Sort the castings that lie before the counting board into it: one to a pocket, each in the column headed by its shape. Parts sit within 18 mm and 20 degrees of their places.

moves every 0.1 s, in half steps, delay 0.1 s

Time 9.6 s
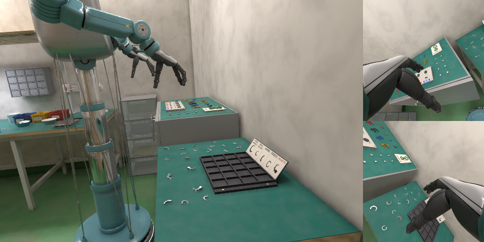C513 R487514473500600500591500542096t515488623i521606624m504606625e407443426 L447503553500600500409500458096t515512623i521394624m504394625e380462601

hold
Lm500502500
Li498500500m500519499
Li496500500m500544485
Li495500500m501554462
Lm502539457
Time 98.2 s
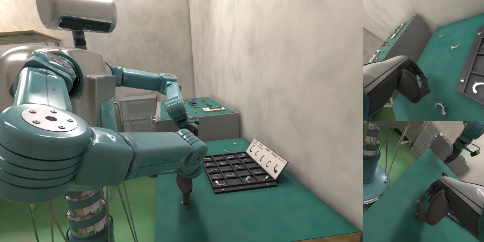C513 R497592387500600500502500600007t518531607i518563608m506543574e457521311 L510584474500600501461500408000t518461606i519446608m506455563e483516517

R500512500 L561502432
R500510500 L563504431499504498500
R500508500 L561510432
L557516437
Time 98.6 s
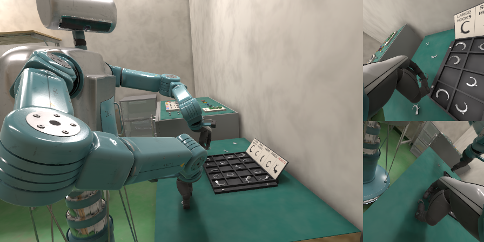C513 R497594388500600500502500600007t518531607i518563607m506543574e457522312 L523585460499600501459500409000t518461606i519446608m506455563e486517500

L542518451499502498500e495522437
L530516469e491526460
L515510486e493518481
Ri499500501 L505504497
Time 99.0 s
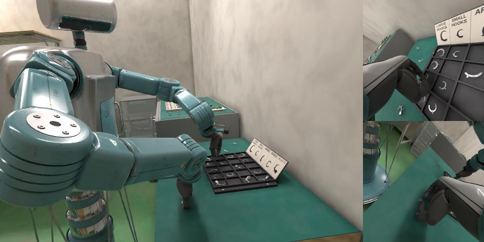C513 R497594388500600500502500600007t518531606i518563607m506543574e457522312 L530588452499600500458500409000t518461606i519446608m506455563e484522490

hold
hold
R502504499
hold
hold
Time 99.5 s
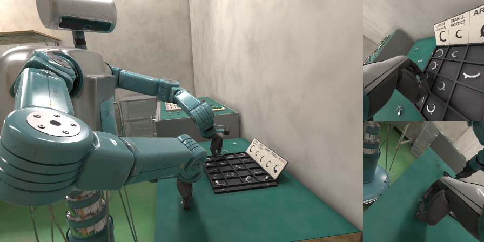C513 R497594388500600500502500600007t518531607i518563608m506543574e457522312 L529588452500600500458500409000t518461606i519446608m506455563e484522490

Rt500505500i500495501 L502508499t500498500i500502499
L502516499t500501500i500501500
Ri501495500 Li500499500e496516498
Rt500502500i501495500 L500504500t500502500i500498500
Ri501495500 Lt500503500i500497500
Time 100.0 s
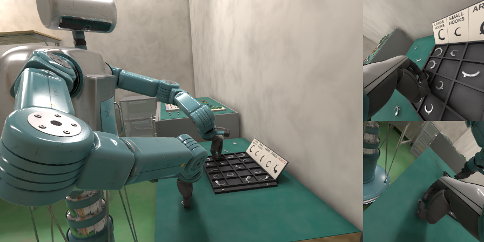C513 R497594388500600501502499600001t518535607i518558608m506543574e457522312 L530590452500600500458500409000t518462606i519446608m506455563e484524490

Rt500502500i500495500 L500496500t500506501i499493500m500501504
Rt500502500i500496500 L497482509500506500500t500504500m500501507
Rt500503500i500497500 L491470523500516500500m500501507
Rt500503500 L484468541500526500500t500501500m500500506
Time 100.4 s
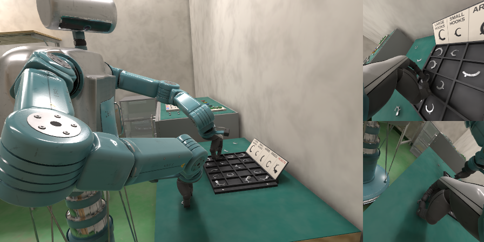C513 R497594388500600501502499600000t518537606i519553607m506543574e457522312 L529588454500600500455500411004t518467606i518439608m506457569e484522495

Rt500504500 L476472558500534500500m500500504
Rt500500499i500499500 L471480569500538500500e491474608
Rt500502498i500498499m500500498 L468490573501540502500e484472608
Rm500500497 L468496573501540502500m500500501e474476604
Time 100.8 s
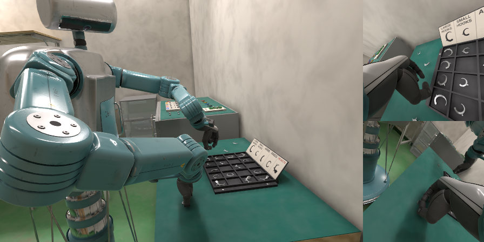C513 R497594388500600500502500600000t518539606i519553608m506543574e457522312 L524582466501600500434501424005t518467607i518438608m506457573e483517517

R499502498i500497499m500500497 L467500574499540503500e464478604
R499498498m500500497 L467500574499540503500e453482604
R499494498 L468502575500540500500e443488601
R502484499m500500497 L469504574500540500500
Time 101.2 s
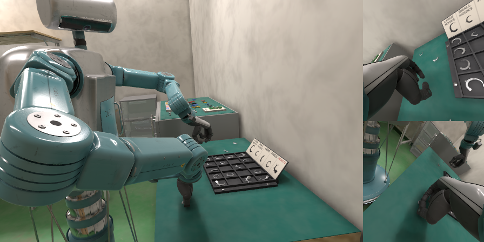C513 R497594388500600500502500600000t518538606i519552608m506544570e457522312 L517582482500600500415500447005t518468607i518438608m506457574e473514538

R504476500 L468504573500540500500
R507472500 L468504573501540502500
R507472500m500501498 L471506569501538502500
R507474500 L479504552498530501500
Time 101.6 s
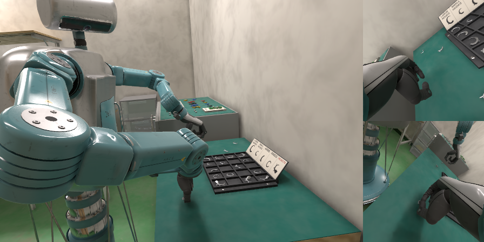C513 R498589387500600500502500600000t518538606i519552608m506544568e457520311 L510583497500600501403500474005t518468607i518438608m506457574e457510556

R507480500 L486504533498520501500
R504488500 L494502516500510500500
R503496501
hold
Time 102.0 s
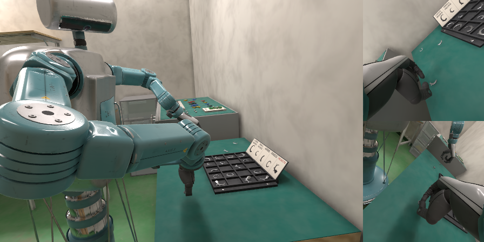C513 R499585387500600500502500600000t518538606i519552608m506545566e457519311 L507584503500600500401500487005t518468607i518438608m506457574e450509560

hold
hold
R513500516 L500508496e508498495
R529498534500502500500 L500516493
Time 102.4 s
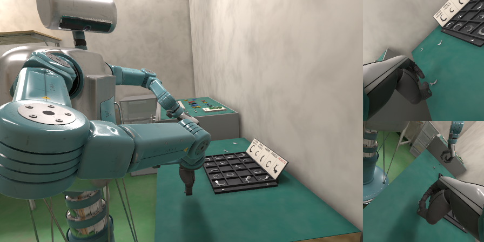C513 R500585389500600500502500600000t518538606i519552608m506545566e458519312 L507584503500600500401500487005t518468607i518438608m506457574e451508560

R547496555500504500500e554518539 L502524492
R560494571499506498500 L502528492
R565494579499506498500 L501526494
R565496579500506500500 L500524496
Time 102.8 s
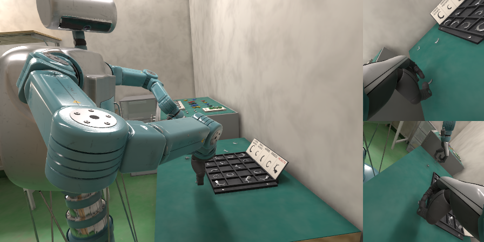C513 R511584402500600500506500600000t518538606i519552608m506545566e471524322 L508589501500600500401500486005t518468607i518438608m506457574e453511558

R565496579500506500500 L501520497
R565498579500506500500 L500516500
R567500578501506497500 L500514500
R566502577501508497500 L500512500
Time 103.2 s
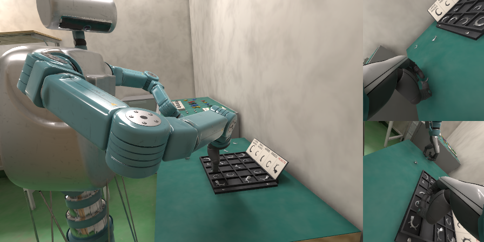C513 R525584419499600500510500600000t518538606i519552608m506545566e483528339 L507593501500600500401500486005t518468607i518438608m506457574e454513557

R564502578502508499500e546500587
R564504578500506500500 L500504500
R564508578499506498500
R561514573501506497500 Li499500500
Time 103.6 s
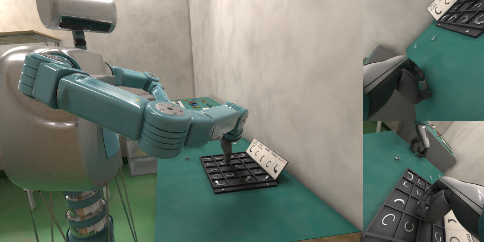C513 R539585436499600500514501599000t518538606i519552608m506545566e492528359 L508594501500600500401500486005t518468607i518439607m506457574e454514557

R547518555501506497500
R530516535
R515510516
hold
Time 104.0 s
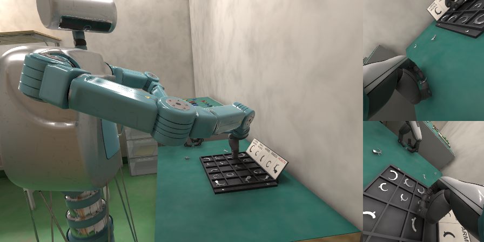C513 R545588444500600500517500599000t518538606i519552608m506545566e493528372 L508594501500600500401500486005t518468606i518439607m506457574e454514557

Li500499501
hold
hold
R500510500t500501500i500499499 Lt500495500i500504501
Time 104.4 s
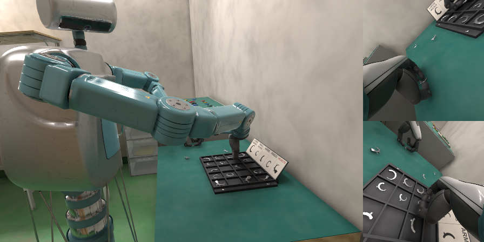C513 R546588444500600500517500599000t518538606i519552608m506545566e493529372 L508594501500600500401500486005t518468606i518439607m506457574e454514557

R500516500t499500500i500499500
R500512500t500499500i500501500 Li501505500
Rt500498500i500502500 Li501505500
Rt500497500i499504500 Li501505500
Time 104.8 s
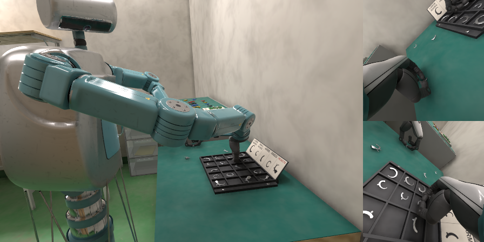C513 R546590444500600500517500599000t517537606i519553608m506545566e493530373 L508594501500600500401500486000t518463606i519444608m506457574e454514557

R501496502500502500500t500494500i499509500m500499503 Lt500499500i500505500
R501484509500508500500t500496500m500499504 Lt500498500i500504500
R501470516500514500500m500500503 Lt500501500i499500500
R500464533500526500500m500500502 Lt500499499i500502499m500500499
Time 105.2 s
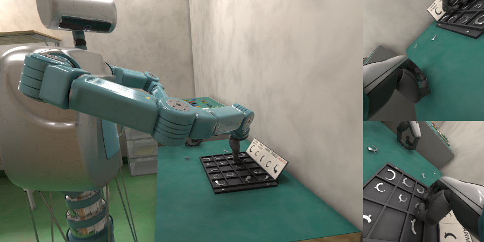C513 R546587446500600500522500598005t517533606i518561608m506544570e493528372 L508594501500600500401500486000t518462607i519447608m506457574e454514557

R500468548500534500500m500500502 Lt501496497i501504497m500500497
R496480557500538500500m500500502
R498490560500540500500m500500502e506486534 L498502501t500495498i501505498m500500497
R498498560500542500500m500500502e503488546 L498496501m500500497
